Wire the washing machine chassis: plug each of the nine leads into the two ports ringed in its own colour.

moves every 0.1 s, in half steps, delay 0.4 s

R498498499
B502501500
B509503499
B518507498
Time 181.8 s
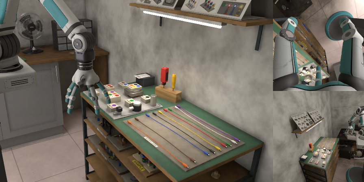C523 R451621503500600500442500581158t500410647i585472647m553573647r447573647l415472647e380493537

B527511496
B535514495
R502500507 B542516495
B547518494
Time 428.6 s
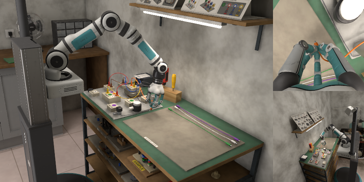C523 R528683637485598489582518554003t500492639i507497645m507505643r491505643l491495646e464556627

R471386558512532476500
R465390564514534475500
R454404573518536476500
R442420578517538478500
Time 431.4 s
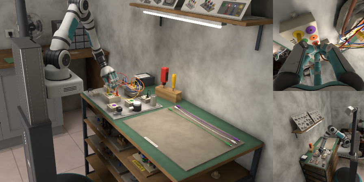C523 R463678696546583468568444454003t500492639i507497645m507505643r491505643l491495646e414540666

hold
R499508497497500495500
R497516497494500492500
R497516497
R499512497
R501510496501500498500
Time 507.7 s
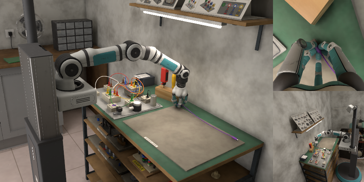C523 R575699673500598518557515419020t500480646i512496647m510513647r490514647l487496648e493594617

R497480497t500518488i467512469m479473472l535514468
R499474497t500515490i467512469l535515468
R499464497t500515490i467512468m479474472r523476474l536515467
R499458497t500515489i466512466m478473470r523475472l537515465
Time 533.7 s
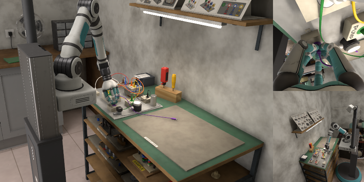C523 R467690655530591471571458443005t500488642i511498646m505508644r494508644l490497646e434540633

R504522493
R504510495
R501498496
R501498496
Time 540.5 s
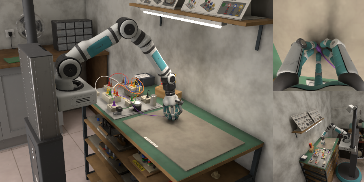C523 R560699626518598494409519536026t500480646i520493646m512517646r487518646l479493646e486561605

R501500496t500499500i496502500m497496500r503496500l504502500
R501500496l505502500
R503500497i495501500m497496500r503496500l505502500
R503498497i495501500m497496500r503496500l505501500
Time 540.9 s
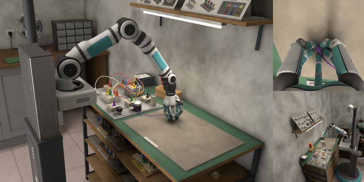C523 R561699626518598494409519536026t500479646i520493646m512517646r487518646l479493646e487561605

Ri495501500m497496500r503496500l505501500
R501496498i495502500m500500499r500500499l505501500
R501494498i495502500l505502500
R498492499i498501499m499499499r501499499l502501499
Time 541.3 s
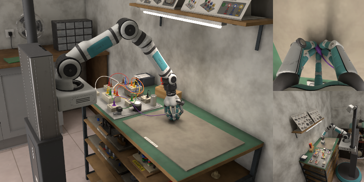C523 R562699625518598493409519536021t500479646i516495647m510513647r490514647l484495647e487562604

R498490499t500513493i481506486m487483488r513483488l519506486
R498488499t500525484i466511469m477469472r522469472l535511469
R499484497t500531476i458513454m474464456r526464456l543513453
R499478497t500526480m476467459r524467459
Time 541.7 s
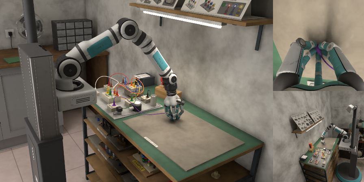C523 R562699625518598493409519536020t500478646i512496648m509513646r491513646l487496648e487562604

R499472497t500524483i461514459m478471465r522470465l540514458
R498462499t500519488i466512469m481476474r518475474l535512468
R498460499t500517489i468512472m483478477r517477477l533511471
R500472500
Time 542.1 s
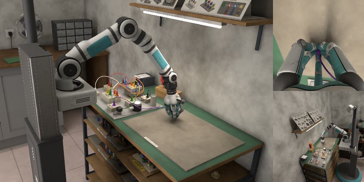C523 R562696625518598494409519536004t500485642i510496645m505506643r495507643l489496646e486560604

R499490497
hold
hold
R480466504500498500500
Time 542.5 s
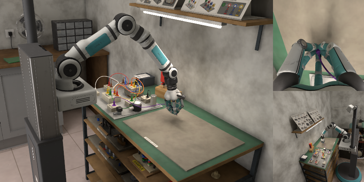C523 R562689625518598494409519536005t500485643i510496645m505506644r495507644l489496646e484556603

R458432512500496500500
R440404518500490500500t500518487i466512468m482476474r518475474l536511467
R431398520499484502500
R424396520501480503500t500521485i463513463m479473470r520472469l539512462
R420398521503478503500t500524482i460514457m478471464r522470464l541513456
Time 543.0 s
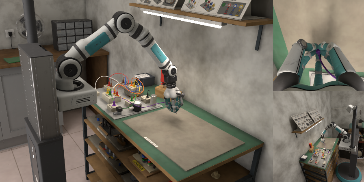C523 R559684626518598494408519535005t500485643i510496645m505506644r495507644l489496646e482553603

R415402523505474504500t500525481i459515455m477470462r522469462l542513453
R408410525508472502500
R403418528508472502500
R398422530508470502500
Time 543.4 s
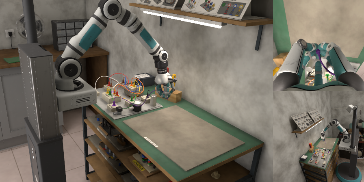C523 R547666630518598496405519526005t500485643i510496645m505506643r495507644l489496646e466537600

R394430535506468502500
R392438541504466499500
R393450552503466499500
R395464565500466500500
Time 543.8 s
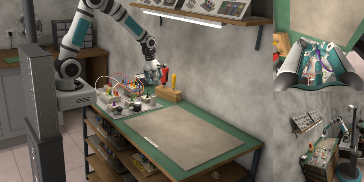C523 R525645637517598504402517505004t500486643i510496645m505506643r495507643l489497646e445524593

R405488581495468503500
R418508593492468506500
R426528600486468512500
R430542601481468519500
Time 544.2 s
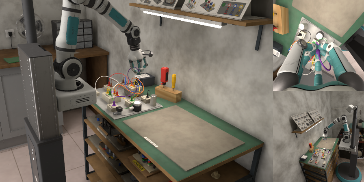C523 R502633647517598511403519482004t500486643i510496645m505506643r494506643l489496646e426519585

R432556600478470524500
R434564594476470528500
R437570591476472530500m477470463r523469462l543512453
R439576586478474531500
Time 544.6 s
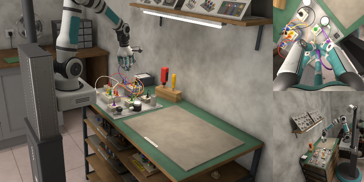C523 R485636666510599505410511459004t500486643i510496645m505506643r494506643l489496646e426519590

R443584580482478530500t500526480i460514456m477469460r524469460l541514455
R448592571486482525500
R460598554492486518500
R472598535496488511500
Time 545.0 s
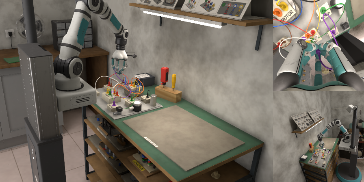C523 R470649686491599487421485441004t500486643i510496645m505506643r495506643l489496646e436529615

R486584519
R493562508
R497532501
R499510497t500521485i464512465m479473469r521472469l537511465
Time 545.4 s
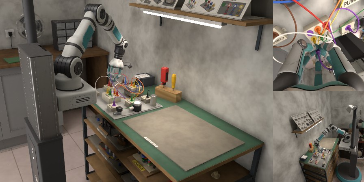C523 R460669700477594475433466434004t500486642i510496645m505506643r495506643l489497646e442548638

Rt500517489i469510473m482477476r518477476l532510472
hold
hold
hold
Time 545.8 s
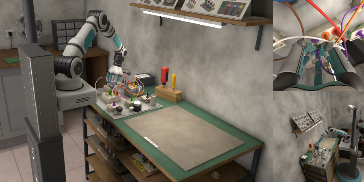C523 R459681702477594474434465433004t500486642i510496645m505506643r495506643l489497646e443557645

hold
R501498496
hold
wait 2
R497498495508500494500
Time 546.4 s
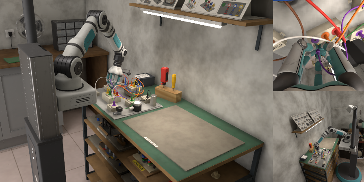C523 R459681702477594475434466433005t500485643i510496645m505506643r495506644l489497646e443557645

R497502495514500490500
R497504495511500491500
R499510497
R500512500
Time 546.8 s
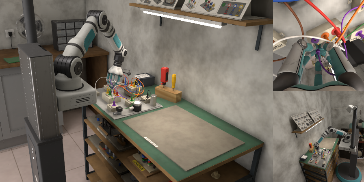C523 R459681702477594475434466433005t500485643i510496645m505506643r495506644l489497646e444557645

R501512498
R499510497
R499510496
R499510497
